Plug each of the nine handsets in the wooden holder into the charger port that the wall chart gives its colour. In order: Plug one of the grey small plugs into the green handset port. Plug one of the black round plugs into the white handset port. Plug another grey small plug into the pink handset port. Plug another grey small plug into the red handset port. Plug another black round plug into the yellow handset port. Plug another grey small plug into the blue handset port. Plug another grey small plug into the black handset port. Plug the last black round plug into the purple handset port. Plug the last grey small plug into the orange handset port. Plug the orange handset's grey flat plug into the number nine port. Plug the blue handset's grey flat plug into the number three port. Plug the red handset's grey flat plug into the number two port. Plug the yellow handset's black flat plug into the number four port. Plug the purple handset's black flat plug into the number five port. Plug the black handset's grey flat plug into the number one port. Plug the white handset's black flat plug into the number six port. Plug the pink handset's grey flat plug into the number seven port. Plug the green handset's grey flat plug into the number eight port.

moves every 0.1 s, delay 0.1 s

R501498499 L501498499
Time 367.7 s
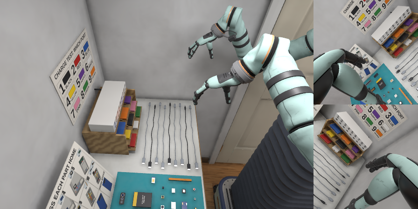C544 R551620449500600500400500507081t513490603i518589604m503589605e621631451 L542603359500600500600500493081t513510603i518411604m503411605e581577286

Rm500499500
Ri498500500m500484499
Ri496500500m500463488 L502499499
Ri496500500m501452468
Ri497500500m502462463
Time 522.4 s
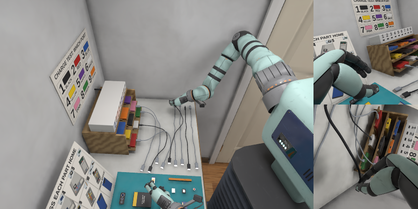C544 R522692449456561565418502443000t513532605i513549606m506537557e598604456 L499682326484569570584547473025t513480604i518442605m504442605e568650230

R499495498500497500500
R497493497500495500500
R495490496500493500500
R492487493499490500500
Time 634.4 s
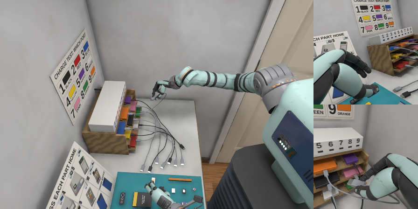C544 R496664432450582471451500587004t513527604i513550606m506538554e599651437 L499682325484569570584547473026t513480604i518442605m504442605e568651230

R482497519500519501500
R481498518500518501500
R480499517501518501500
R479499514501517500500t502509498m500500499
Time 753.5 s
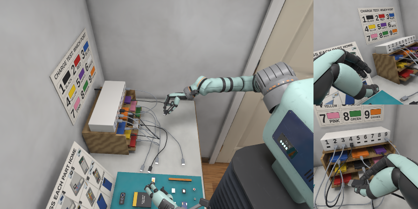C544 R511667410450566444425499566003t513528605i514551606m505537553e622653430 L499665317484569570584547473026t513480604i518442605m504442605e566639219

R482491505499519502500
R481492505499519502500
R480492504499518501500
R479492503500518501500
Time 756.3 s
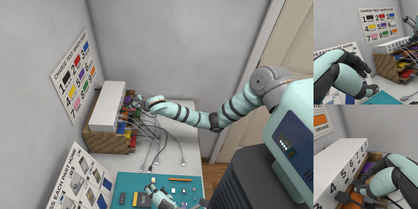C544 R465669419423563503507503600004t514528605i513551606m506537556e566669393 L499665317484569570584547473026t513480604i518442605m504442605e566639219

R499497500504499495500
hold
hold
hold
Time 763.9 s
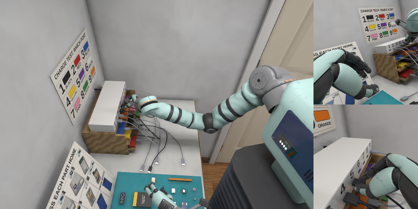C544 R461669419428569509512500599004t515528605i513551606m506537553e559667389 L499665317484569570584547473026t513480604i518442605m504442605e566639219

R501497500t500499500i500501500
Rt500499500i500501500
Rt501499500i500502500
R501498500t501499500
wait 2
R502496500
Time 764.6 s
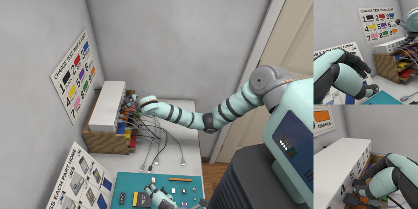C544 R461669419428569509512500599007t515526605i513554606m506537553e559667389 L499665317484569570584547473026t513480604i518442605m504442605e566639219

R504494500t499500500m500499502
R506490500m500499504
R508486500t498499500
R512484500500499500500m500500506
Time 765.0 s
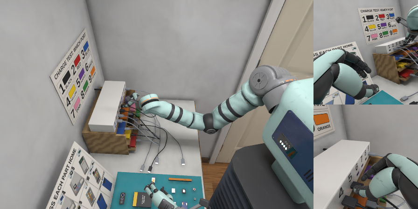C544 R463665419428569509512500599007t514526605i513554606m506536556e560667389 L499665317484569570584547473026t513480604i518442605m504442605e566639219

R517483499500497500500t499498500
R523482498501494500500t499498500i500501500e515506509
R530482497501491500500e522508514
R536485497500488500500t499498500i500502500m499500502e529510512
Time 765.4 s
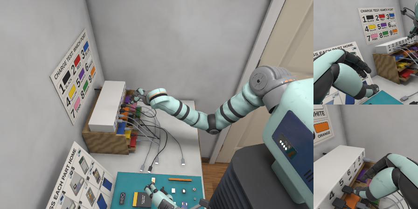C544 R473658418427568503503500600009t513524605i513555606m506536560e566670391 L499665317484569570584547473026t513480604i518442605m504442605e566639219

R539490496500486500500i500502499e534510511
R537495494500484500500e538508514
R535500493500483500500t500499500m500500501e541506517
R533503491499482501500e544503519
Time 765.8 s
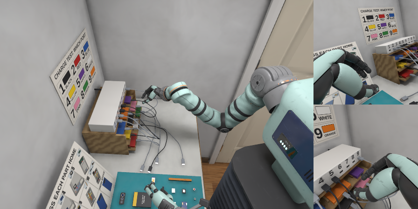C544 R489656415428568486480499598011t513523605i513556605m505536562e583674397 L499665317484569570584547473026t513480604i518442605m504442605e566639219

R532506488499481501500e546500520
R531508486499481500500e548495521
R531510485500481500500e549491521
R530511484500481500500
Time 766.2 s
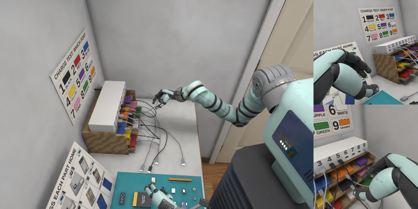C544 R502660408434568467454499589012t513522605i513557605m505536562e604672405 L499665317484569570584547473026t513480604i518442605m504442605e566639219

R529514482499480500500
R526514482499480500500
R525514482499481500500
R523515482498481501500
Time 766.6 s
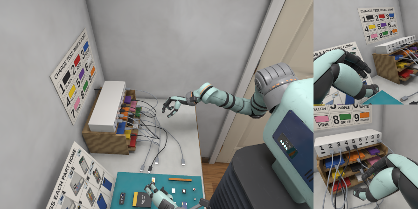C544 R514666400446568450431499572012t513522605i513557605m505536562e622665412 L499665317484569570584547473026t513480604i518442605m504442605e566639219

R522516481498481501500
R521517480497481501500
R520519479495481501500
R518521479495481502500
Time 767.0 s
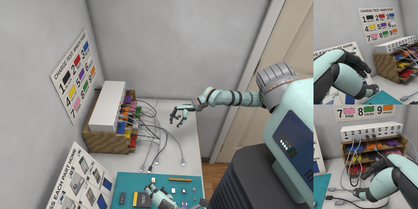C544 R523674390462564434414500550012t513522605i513557605m505536562e632655420 L499665317484569570584547473026t513480604i518442605m504442605e566639219

R517524479495482502500
R515526479495482502500
R512528479495482502500
R509526482494484501500
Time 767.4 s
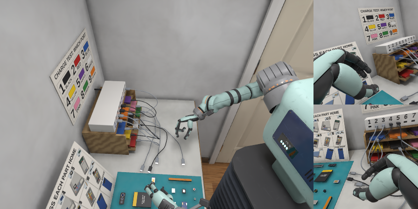C544 R529685380479558421403499525012t513522605i513557605m505536562e628645434 L500665317484569570584547473026t513480604i518442605m504442605e566639219

R506526489496487500500e455474536
R504529494498490500500e482507502
R503531492496490500500e505536472
R504529489495491501500
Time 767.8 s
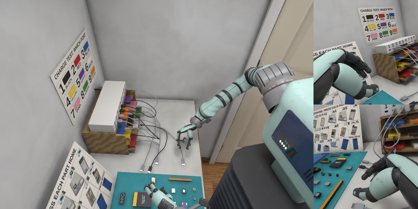C544 R531698375494552415400500508012t513522605i513557605m505536562e620647436 L499666318484569570584547473026t513480604i518442605m504442605e566639219

R503525490497494501500
R501522493
R501518496
R501513497
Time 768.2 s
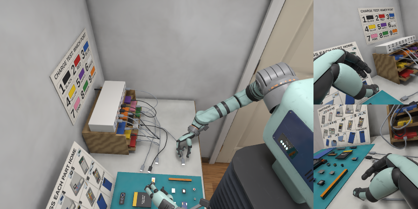C544 R532708372498550413400499502012t513522605i513557605m505536562e620657426 L499665317484569570584547473026t513480604i518442605m504442605e566639219

R501507498
R501503499
hold
hold
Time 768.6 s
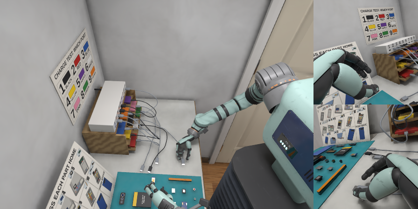C544 R532711371498550413400500503012t513522605i513557605m505536562e619658425 L499665317484569570584547473026t513480604i518442605m504442605e566639219

hold
R500500500
R500501500500501500500
R500502501
R500503501500501500500
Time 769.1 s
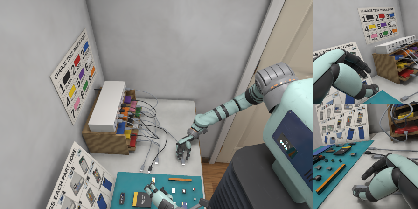C544 R532712372497550413400500503012t513522605i513557605m505536562e619659424 L499665317484569570584547473026t513480604i518442605m504442605e566639219

R501503500
R501502500
R501502500
R501502500
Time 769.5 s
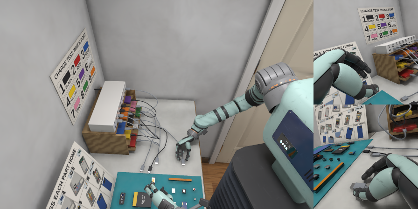C544 R532714372497550413400500504012t513522605i513557605m505536562e619660423 L499665317484569570584547473026t513480604i518442605m504442605e566639219

R501502500
R501502500
R501502499
R501502499
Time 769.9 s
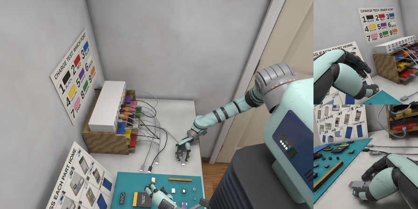C544 R532715372496550413400500504012t514522605i513556605m505536562e619660422 L499665317484569570584547473026t513480604i518442605m504442605e566639219

R501498499
Rt497500499
hold
hold
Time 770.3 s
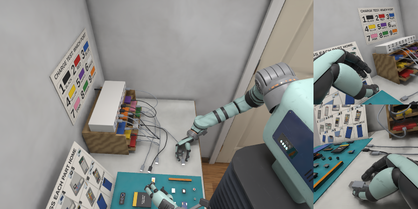C544 R531715372497550413400500504012t514522605i513557605m505536562e619660422 L499665317484569570584547473026t513480604i518442605m504442605e566639219

hold
hold
R502499500t499504500i500496500
hold
hold
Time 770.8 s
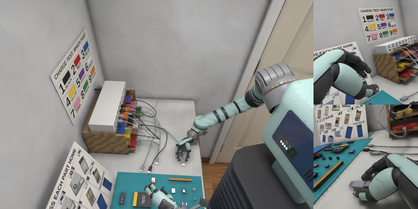C544 R532715372496550413400500504009t513524604i513555605m505536562e619660422 L499665317484569570584547473026t513480604i518442605m504442605e566639219

R501500500t499503500i500496500
Rt499503500i500496500
Rt499504500i500496500
Rt499504500i500495500
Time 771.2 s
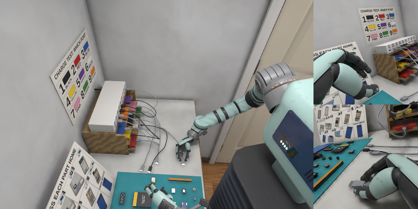C544 R532715372496550413400500504006t514526604i513552606m505536562e619660422 L499665317484569570584547473026t513480604i518442605m504442605e566639219

Rt499500500i500498500
Rt499504499i500494498m500500499
R501500499t500508497i501491496m500500497
Ri501491497
Rt499509497i501491497m500500497
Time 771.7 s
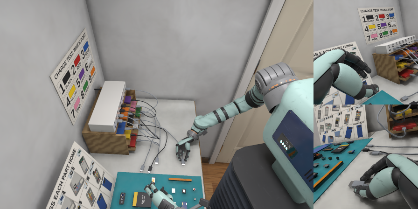C544 R532715372496550413400500504004t514527604i513550605m505537561e619660422 L499665317484569570584547473026t513480604i518442605m504442605e566639219

Ri501492498m500500497
hold
R501498500
R501497500m500500497
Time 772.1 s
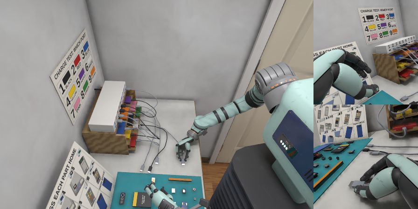C544 R532715372496550413400500504004t514527604i513550605m505537557e619660422 L499665317484569570584547473026t513480604i518442605m504442605e566639219

R501495499t500507498i501493498
R501491499t501505499i501495499
R501487499t501504499
R501483500500502500500m500500501
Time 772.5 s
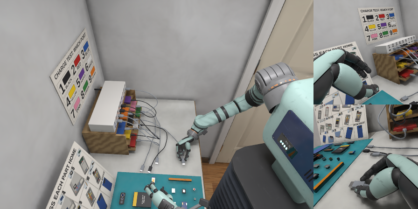C544 R532713372496550414400500504004t513527604i513551606m505537555e620659424 L499665317484569570584547473026t513480604i518442605m504442605e566639219

R500479503502505500500
R499475507503508500500
R498470512503509500500
R496470513502510500500t501506499m500500501e473451548
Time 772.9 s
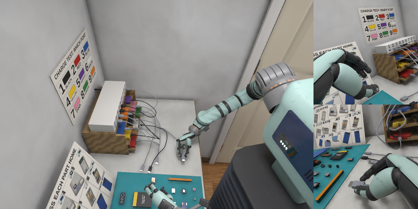C544 R531704374489553416401500513004t513527604i513551606m505537556e620649434 L499665317484569570584547473026t513480604i518442605m504442605e566639219

R495471512501511500500t501507499i501493498e446434555
R494475516502512499500t501508498i501492497m500501499e449439539
R491473521503514499500t501509498i501491497e468452521
R489473525504516498500m500500498e479459513
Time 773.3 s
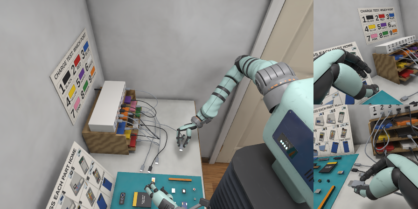C544 R528692382476556421404501530004t513527605i514550606m505537556e601623452 L499666318484569570584547473026t513480604i518442605m504442605e566639219

R487472525503517499500m500500498
R484473525503517499500m500500498
R481474522504517499500
R478476519504517499500
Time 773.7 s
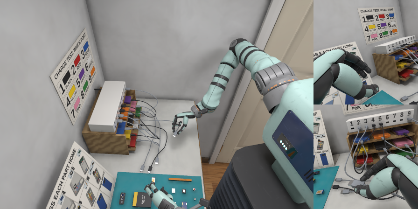C544 R521681393459561432415501552004t513527605i513550605m505537554e593607455 L500665317484569570584547473026t513480604i518442605m504442605e566639219

R477477513503517499500
R477478506502518499500
R477478501501518500500
R476478500501518500500
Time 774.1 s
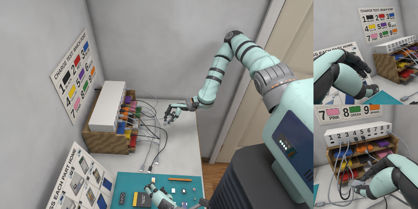C544 R510671399444564447431501573004t514528605i513550605m505537553e586605454 L499665317484569570584547473026t513480604i518442605m504442605e566639219

R474479500501519500500
R473480499500519500500e482534491
R472483499500518501500
R472486499500518501500
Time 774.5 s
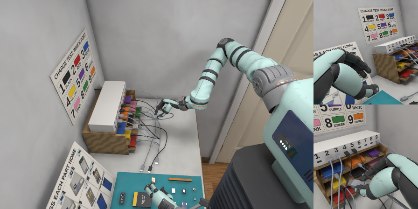C544 R498663400432565465454500589004t514528605i513550605m505537553e577617451 L499665317484569570584547473026t513480604i518442605m504442605e566639219

R472491496500518501500t501508498i501493498
R473496491500518502500t501508497i501492497
R473500482500517502500
R472503473500516503500
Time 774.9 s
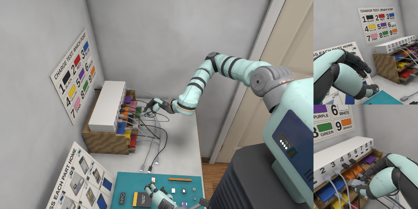C544 R485661398424563484480500598003t514528605i513550605m505537553e561630440 L499665317484569570584547473026t513480604i518442605m504442605e566639219

R473505474500514503500t500506498i501495498
R475505480500512503500t500505499i501496499m500500501
R478507487501509502500t500506499i501495499m500500502
R481509492501506501500t500507498i501493498
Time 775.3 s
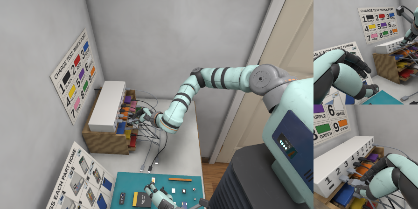C544 R472664389420560500499499600004t514528604i513551605m505537554e546637425 L499665317484569570584547473026t513480604i518442605m504442605e566639219

R485509496500505501500i501492498m500500501
R489508498500504501500t500508497i501491497m500500499
R493505499
R496502500501501501500t501507498i501493498
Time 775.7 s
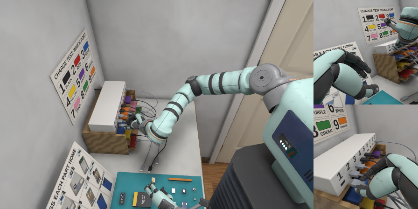C544 R465668387420559506506499600003t514528604i513550605m505537554e543640418 L499665317484569570584547473026t513480604i518442605m504442605e566639219

Rt501504499i501496499
R501499500500500500500m500500501
Rt500504499m500500502
Ri500496499m500500503
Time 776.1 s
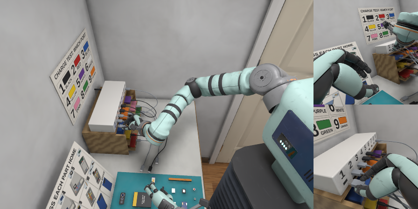C544 R464669387420559507507498600004t514528604i513550605m505537554e543640418 L499665317484569570584547473026t513480604i518442605m504442605e566639219

R501498500
R500498500500501498500
R499498499501501496500
R498497498501502495500
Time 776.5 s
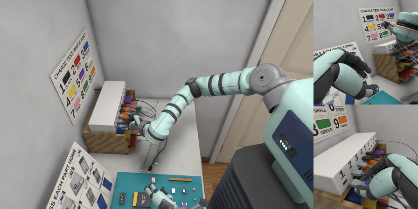C544 R464669387421561508508498600004t514528604i513551606m505537557e542640417 L499665317484569570584547473026t513480604i518442605m504442605e566639219

R497497499501502495500e490493494
R497497499501502495500
R498497499501501495500
hold
